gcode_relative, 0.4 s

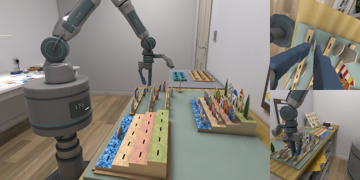R 415 340 59, 0 0 -100, 95 31 0, 14. Base. Camera 822 -616 335, -45 85 -29, 89 46 -3

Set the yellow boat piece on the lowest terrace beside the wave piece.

G91 G1 X-2.7 Y-0.9 Z-17.8
